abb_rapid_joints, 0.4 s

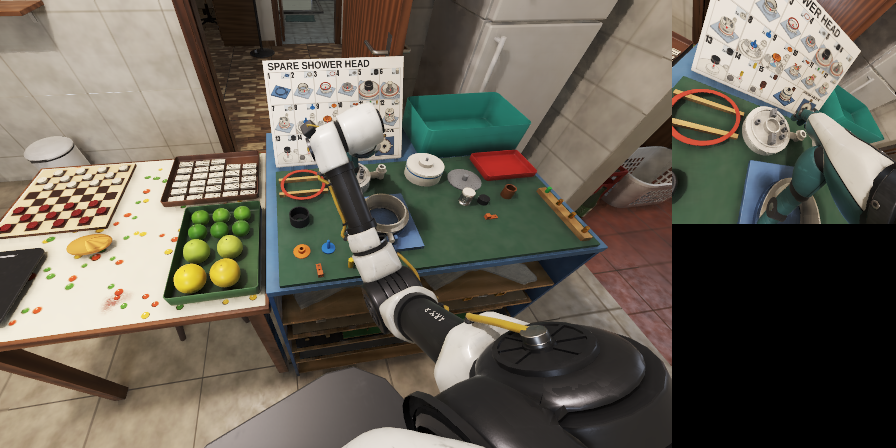R joints 35 12 100 -12 -101 30, 547 -360 118, 1 -1 -100, 77 -63 2, 96, tips 15 -33 110, 21 126 111, 4 127 112, -13 127 108, -29 120 89. Torso joints 322. Base. Camera 87 -43 579, 56 -33 -76, -48 -87 2
MoveAbsJ [35.1,11.6,100.0,-11.7,-100.7,30.3], vmax, fine, tool0;
g_MoveTo 96.0;
Set_thumb [14.6,-33.1,109.9];
Set_index [21.0,125.9,110.8];
Set_middle [4.2,126.5,112.1];
Set_ring [-12.9,127.1,108.2];
Set_little [-29.2,119.9,89.5];
Set_torso [322.5];
Set_base [0.0,0.0,0.0];

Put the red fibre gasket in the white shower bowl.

MoveAbsJ [43.8,-0.3,78.7,-26.8,-90.0,38.8], vmax, fine, tool0;
Set_thumb [14.8,-33.3,109.7];
Set_index [21.0,126.2,111.0];
Set_middle [4.3,126.5,112.1];
Set_ring [-12.8,127.1,108.2];
Set_little [-30.0,122.3,86.4];
